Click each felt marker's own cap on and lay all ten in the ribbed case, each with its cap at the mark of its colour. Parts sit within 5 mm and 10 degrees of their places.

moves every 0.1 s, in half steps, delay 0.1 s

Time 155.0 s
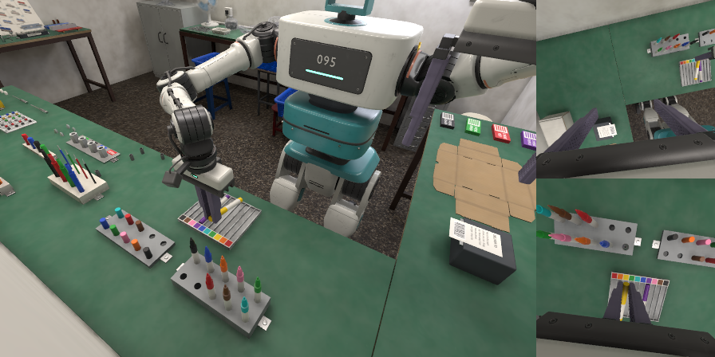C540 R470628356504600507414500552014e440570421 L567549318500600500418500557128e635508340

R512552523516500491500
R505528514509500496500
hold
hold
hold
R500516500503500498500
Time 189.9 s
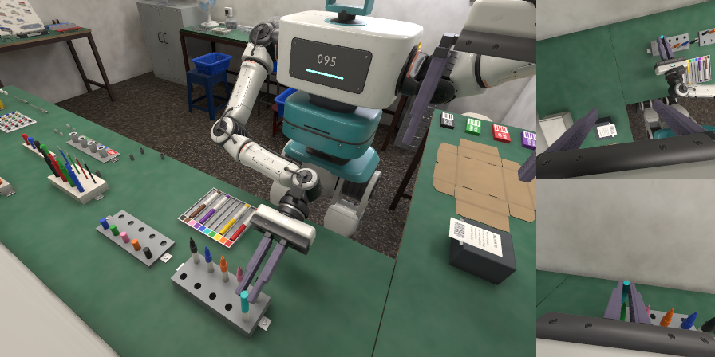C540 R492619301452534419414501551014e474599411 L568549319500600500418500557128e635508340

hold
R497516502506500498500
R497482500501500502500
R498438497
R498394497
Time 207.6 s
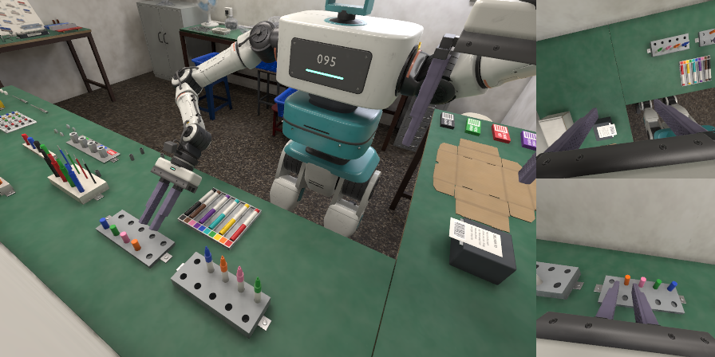C540 R425635354457556429415500552029e433586473 L567549318500600500418500557128e635507340

R483498477475500516500
R487498485481500511500
R491498492489500505500
R495498496495500504500
R500500500
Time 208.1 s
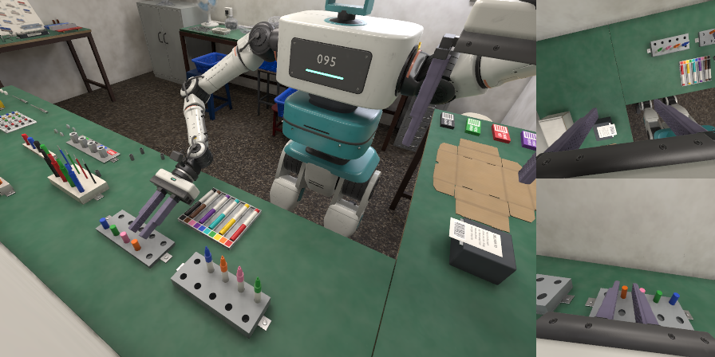C540 R420635349451535420415500552029e438593474 L567549319500600500418500557128e635507340

hold
R499502498
R493512490
R490524483
R492530486
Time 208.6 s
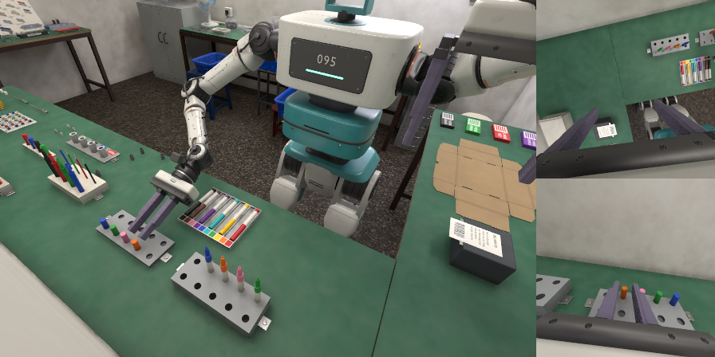C540 R420636348451534420414500552029e438595473 L567549319500600500418500557128e635507340

R496528491
R498516497
hold
hold
R500500500502500499471
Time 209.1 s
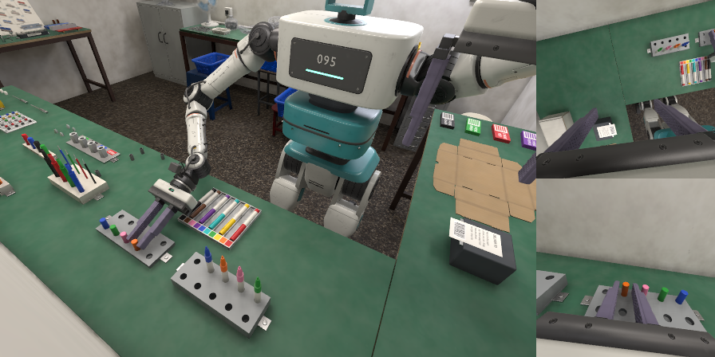C540 R419642346451534420414500552029e440597471 L567549318500600500418500557128e635507340

hold
R500500500500500500500
R500500500
hold
hold
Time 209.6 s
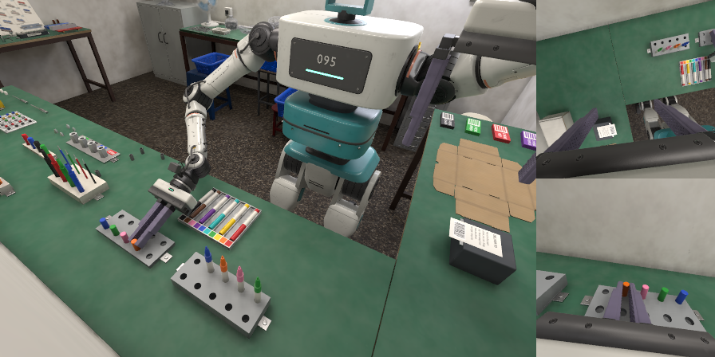C540 R419642346451534420415500552014e440597471 L567549319500600500418500557128e635507340

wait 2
R500472500
R506444498
R527430490
R552430479
R570438471
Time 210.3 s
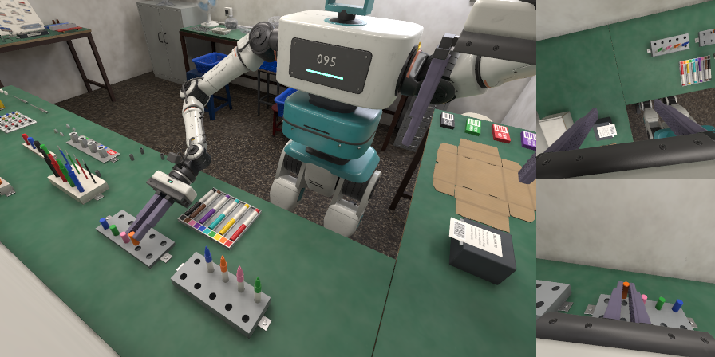C540 R421632345451534420414500552014e437594471 L567549319500600500418500557128e635507340

R581446468
R585450467
R585450467
R584450466
R586452465
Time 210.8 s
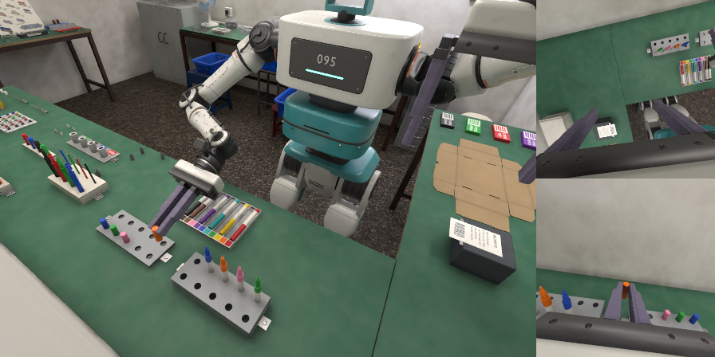C540 R443616336451535420415500552014e441598457 L567549319500600500418500557128e635507340

R588458465
R590464467
R588480465
R587498466
R573508471
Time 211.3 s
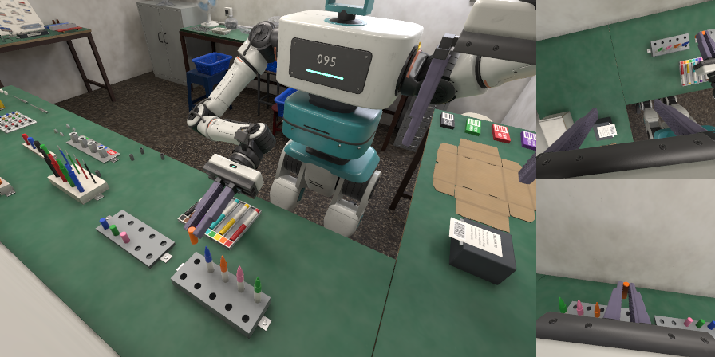C540 R467606327451535420415500552014e452602436 L567549319500600500418500557128e635507340

R555510480
R527506490500498500500
R508502497
hold
hold
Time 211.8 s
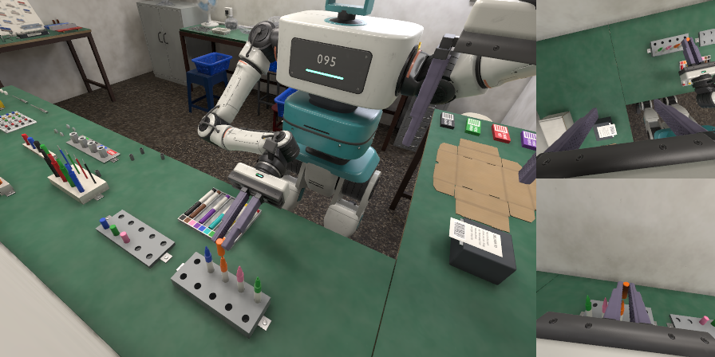C540 R479608322451534420414500552014e461604428 L567549318500600500418500557128e635507340

R500516500
R500532500
R500538500
R501538502
R500538503502500499500
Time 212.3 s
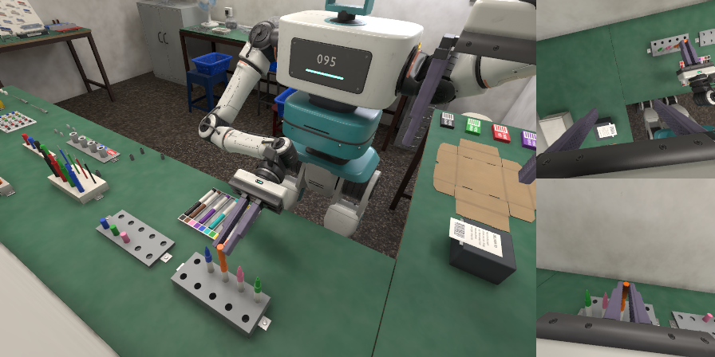C540 R479613322451534420414500552014e461606430 L567549318500600500418500557128e635507340

R500540503503500498500
R500540503506500495500
R499548506512500493500
R498550507
hold
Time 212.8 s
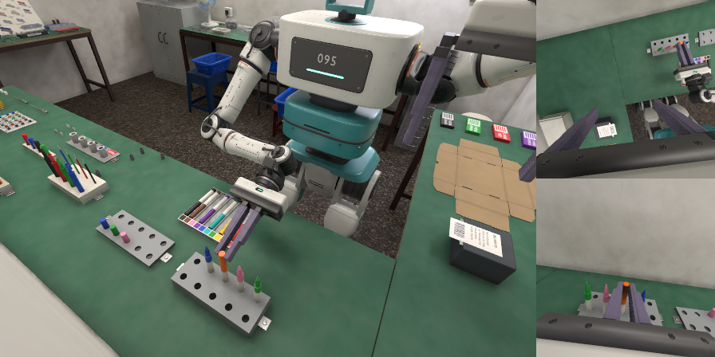C540 R479618322452534419414501551014e462607432 L568549319500600500418500557128e635507340

hold
hold
R500520503509500498500
R500488500504500499500
R498444497503500500500
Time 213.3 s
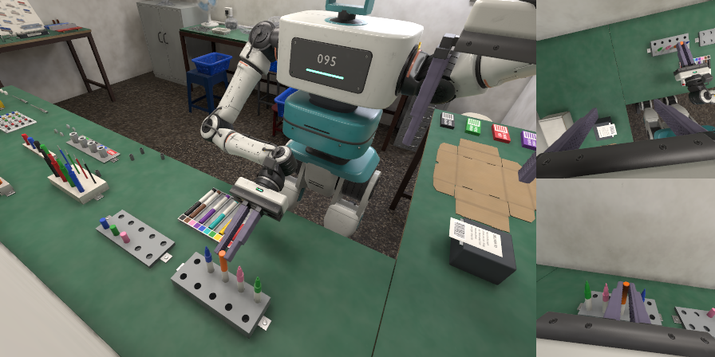C540 R480619323452534419414500551014e462607432 L568550319500600500417500557128e635508340

R499402498500500500500
R499398506506502495500
R500414510516502491500
R499446516523500488500
R498476521528500484500
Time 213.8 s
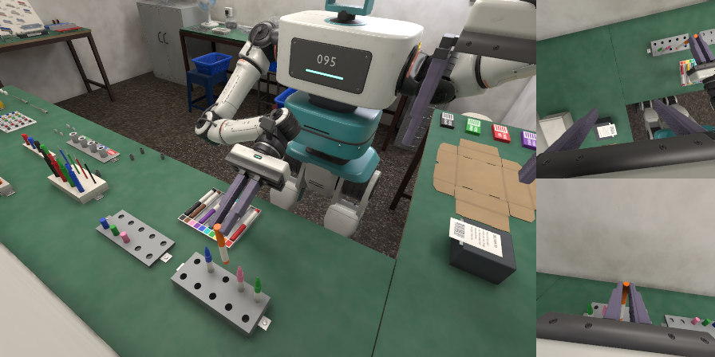C540 R479596324454543423414500552014e460600423 L567549318500600500418500557128e635507340

R498498524530500480500
R498508524532500479500
R497514522533500481500
R498518524531500482500
R496524525531502482500
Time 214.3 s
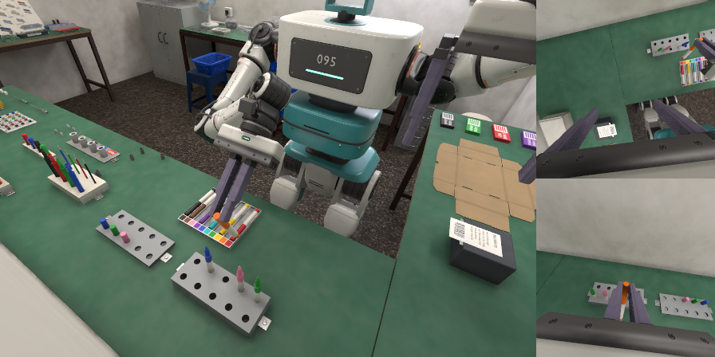C540 R479597330464572440414500551014e462595415 L567549318500600500418500557128e635507340

R497528527531502482500e491478487
R497532530531500482500e465462493
R495536531533500481500e458460501
R496542532532500479500e468470504
R498548534532500479500e476482508
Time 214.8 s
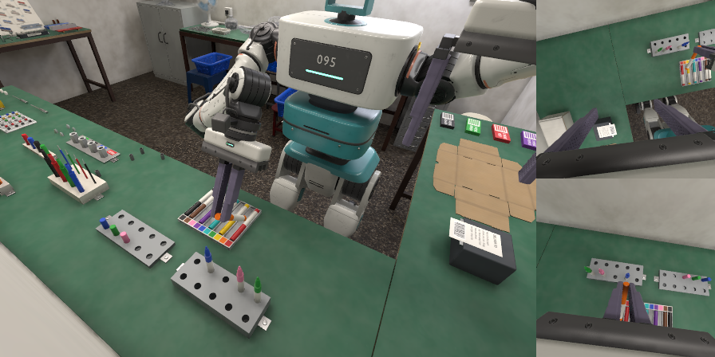C540 R478606338479591465414500552014e457587413 L567549318500600500418500557128e635508340

R497556537532500479500e477486512
R497560537531500482500e475484513
R495566541531500482500e473484515
R496568542530500480500e476488515
R496570542530500480500e482492513
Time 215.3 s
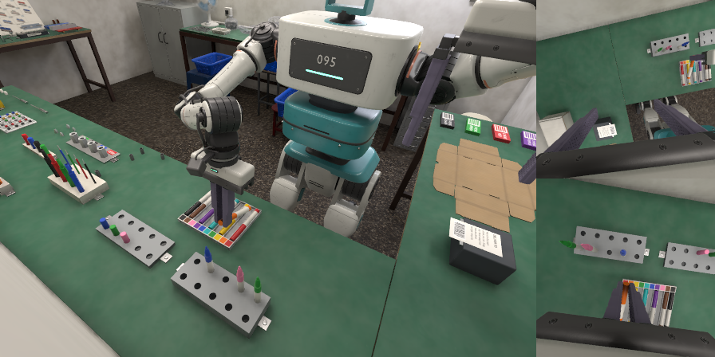C540 R477622349496600495414499552014e451582416 L567549318500600500418500557128e635508340

R497566540529500482500e486488508
R496554532524500485500e490488503
R497538522517500490500e493490500
R498520511510500493500e497494500
hold
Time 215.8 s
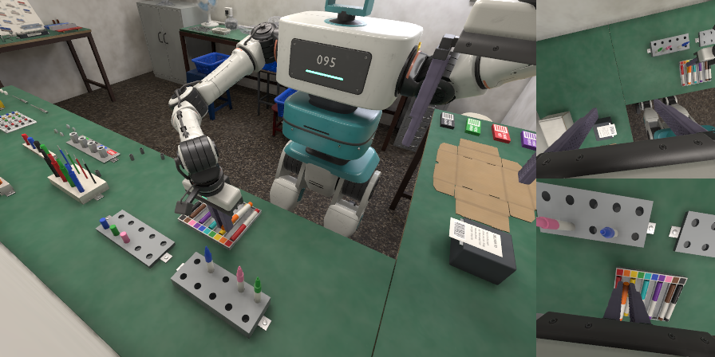C540 R476637357510598517414500552014e447580417 L567549318500600500417500557128e635508340

hold
hold
R501520502503500500500e500498500
R504540505504500499500e500498497
R505536506503500498500e500502500
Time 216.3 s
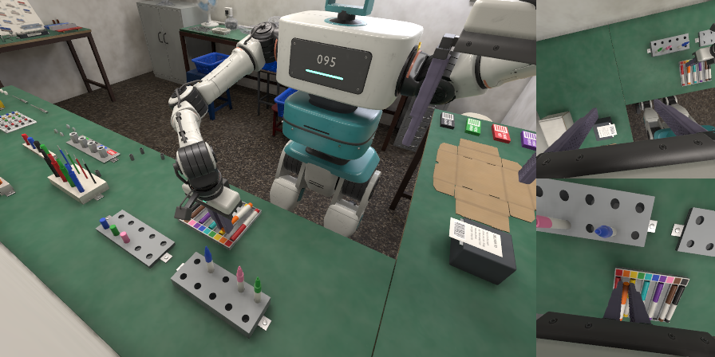C540 R476640358511598519414500552014e447579417 L567549319500600500418500557128e635508340

R506520508502500496510
R505508506502500499507
hold
R500500500
hold
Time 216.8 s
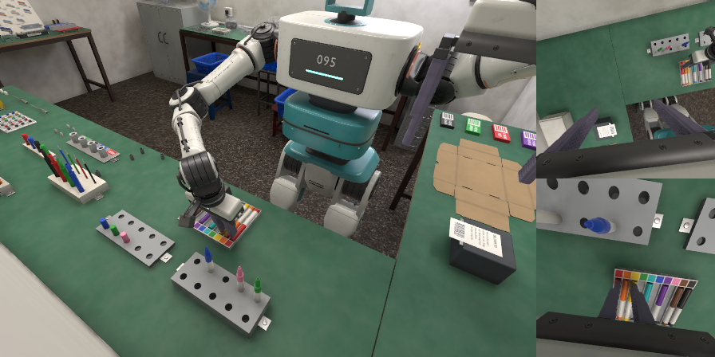C540 R477644359512597521414500552024e447580417 L567549318500600500418500557128e635508340

hold
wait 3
R500480500491500504500
R497460500481500511508
R482454499475500516500
R468462496470500517500
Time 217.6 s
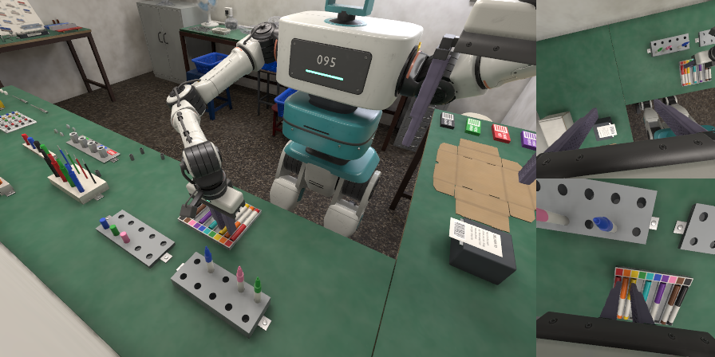C540 R477640359508599513414500552021e444579420 L567549318500600500418500557128e635508340

R452478495469500518500
R442492495469500518500
R436500497470500520500
R435502496470500520500
R434504494469500518500
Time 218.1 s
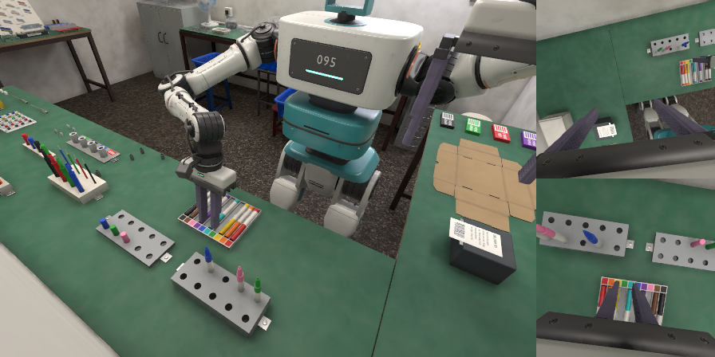C540 R463634358490598484414500552029e434577435 L567549319500600500418500557128e635508340

R432502495467500519500
R433502497468500521500
R435502496468500521500
R434500494467500519500
R435500496467500519500
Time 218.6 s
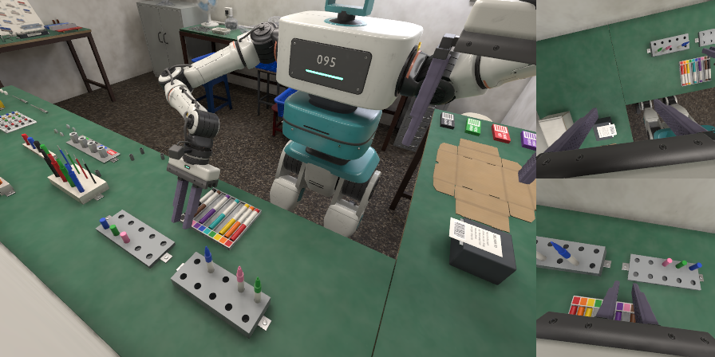C540 R445635357473585455414500552029e429578454 L567549319500600500418500557128e635508340

R435500496467500519500
R434502494467500519500
R432500495468502521500
R433500497468502521500
R435500496467500519500
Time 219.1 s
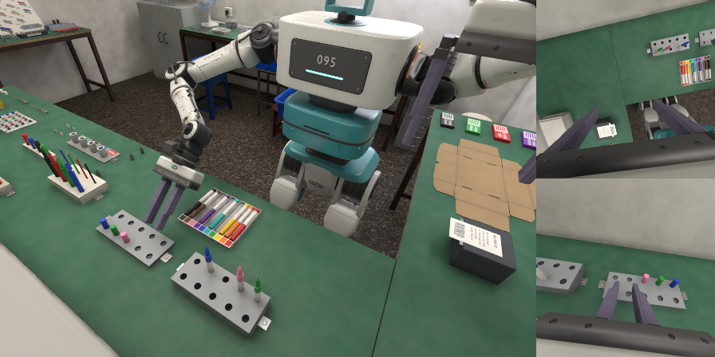C540 R427635355459561433415500552029e429580470 L567549319500600500418500557128e635508340

R438500496469500518500
R450498497475500516500
R463498497482500513500
R479498498490500507500
hold
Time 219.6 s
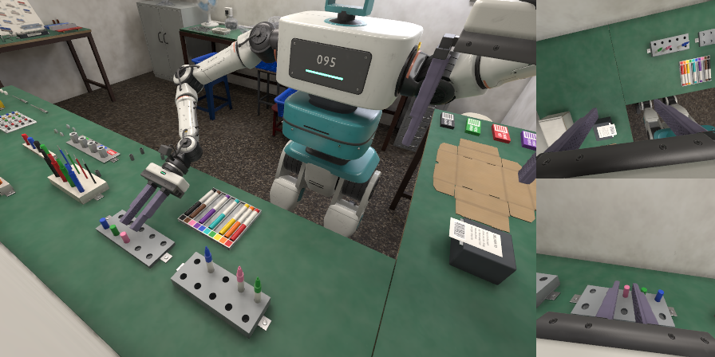C540 R412635355452536420414500552029e433585478 L567549319500600500418500557128e635508340

R500500500
hold
hold
hold
R496512491
R490526483
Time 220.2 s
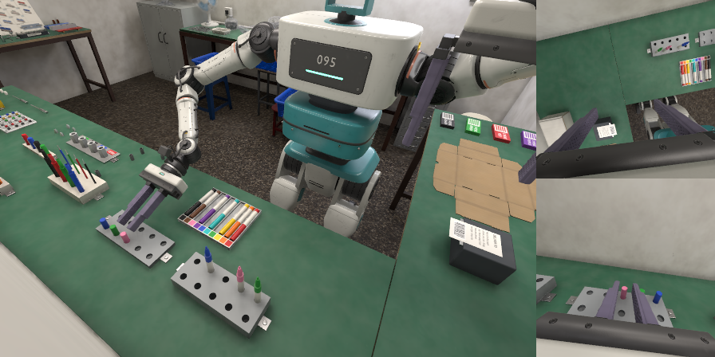C540 R411635354451534420414500552029e433585478 L567549319500600500418500557128e635508340

R490530483
R493528490
R498516497
hold
hold
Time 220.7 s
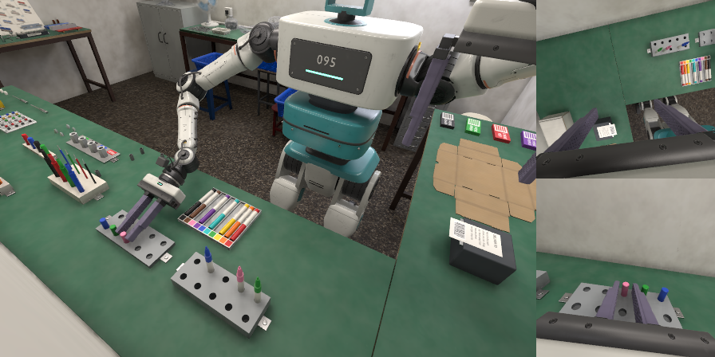C540 R409642351451534420414500552029e435589474 L567549319500600500418500557128e635508340

R500500500500500500471
hold
hold
hold
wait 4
R500472500
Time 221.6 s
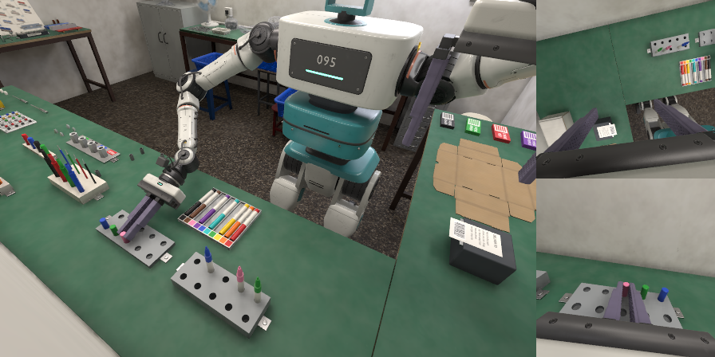C540 R409642351451534420415500552014e435589474 L567549318500600500418500557128e635508340

R503446498
R526434488
R552436477
R571446468
R582458463
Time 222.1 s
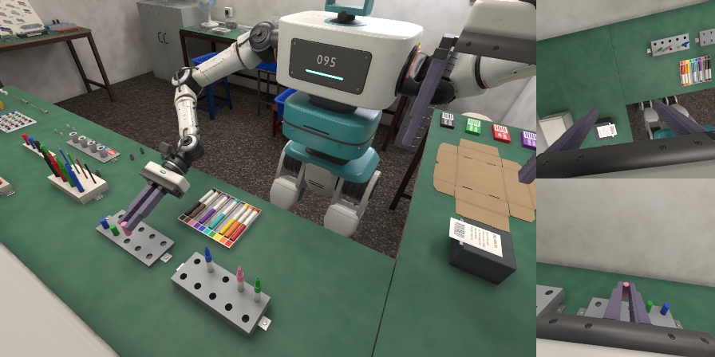C540 R417627348451535420415500552014e432585474 L567549319500600500418500557128e635508340

R586462462
R586462462
R586462462
R586462462
R586462462
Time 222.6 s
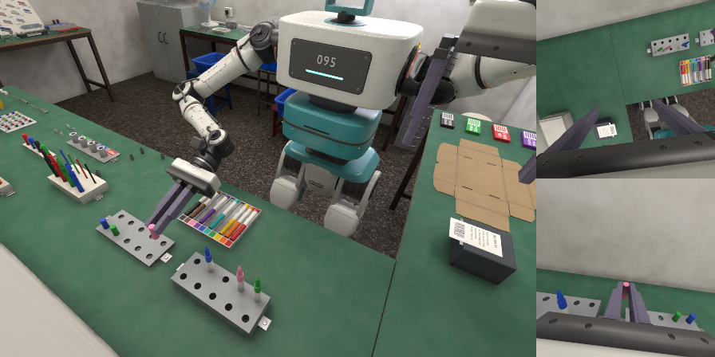C540 R441616337451535420415500552014e436591459 L567549319500600500418500557128e635508340

R586464462
R586464462
R586466462
R588474461
R590486461
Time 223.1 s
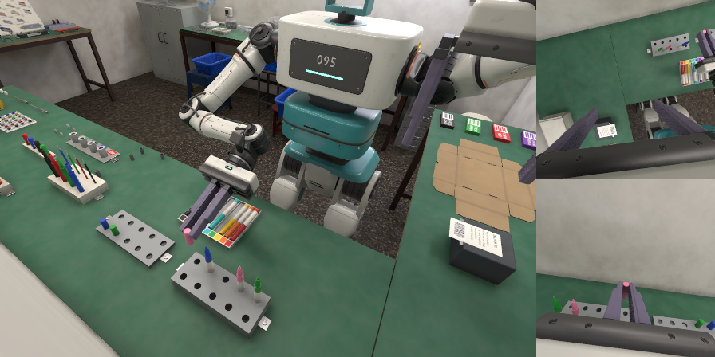C540 R465607327451535420415500552014e446597437 L567549319500600500418500557128e635508340

R590498461
R584508463
R569512469
R551510478500498500500
R527506490
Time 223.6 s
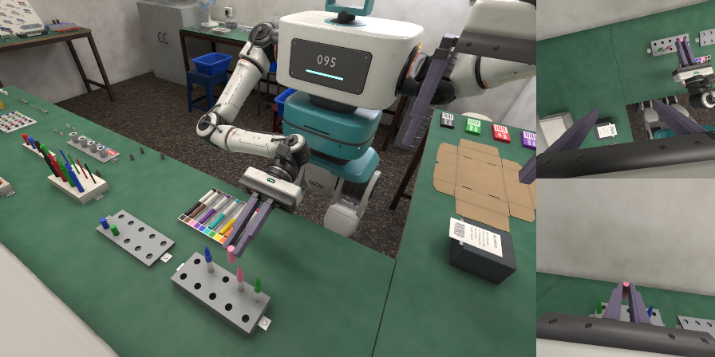C540 R487607317451534420415500552014e462600420 L567549318500600500418500557128e635508340

hold
hold
hold
R500516500
R500530500
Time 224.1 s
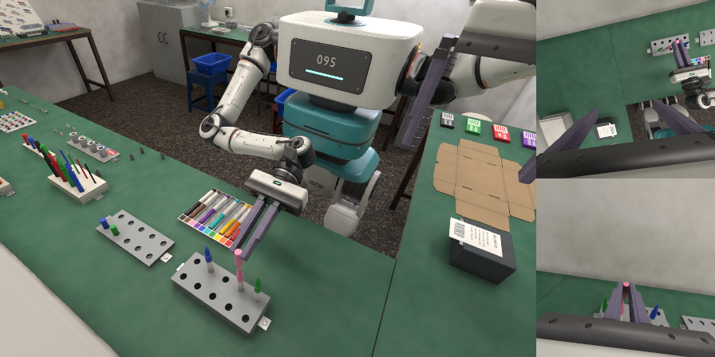C540 R489608317452534420414500552014e465600418 L567549319500600500418500557128e635508340

R500536500
R500538500
R498540501502500499500
R500540503503500498500
R500538503506500495500
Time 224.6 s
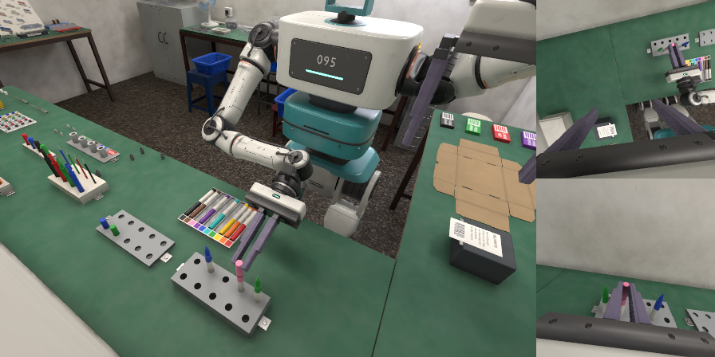C540 R489618317452535420414500552014e466603421 L567549319500600500418500557128e635508340

R499548506511500495500
R499550506514500495500
hold
hold
hold
R497520502508500497500
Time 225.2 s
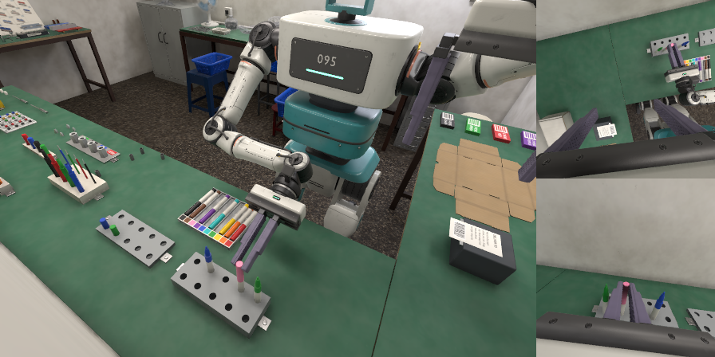C540 R489619317451534419414501552014e466603421 L568549319500600500418500557128e635508340

R497490500504500499500
R499448498
R497406502502500499500
R489414518512500493500
R476438532522502486500
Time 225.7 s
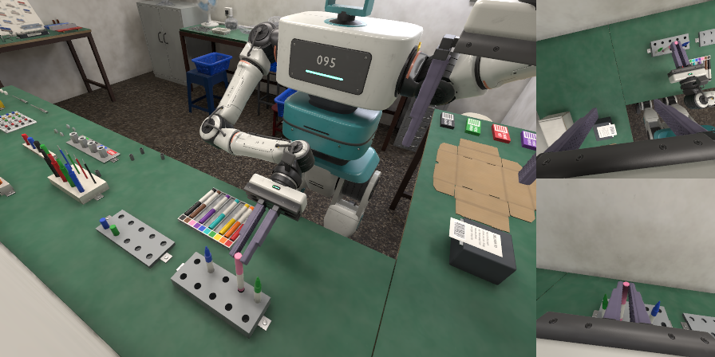C540 R488608317452536420414500551014e465600418 L567549318500600500417500557128e635508340

R471466541527502483500
R470486544530500483500
R470498544531500482500
R469504545531502482500
R469506545531502482500
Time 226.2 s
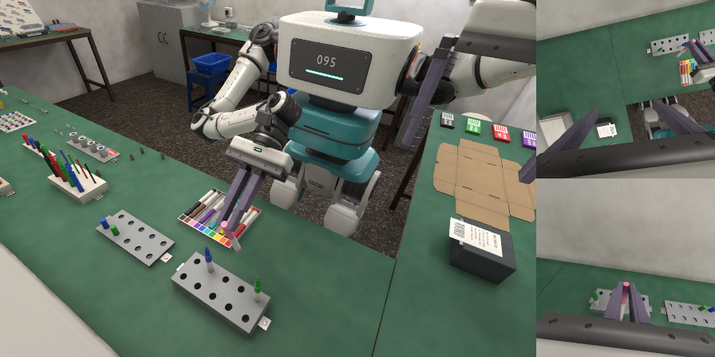C540 R481599328460562432414500551014e459594417 L567549319500600500418500557128e635508340

R470506544531500482500
R470510544531500482500e475476503
R470512547531500482500e468472506
R468518548533500481500e459466512
R468522548533500481500e454462519
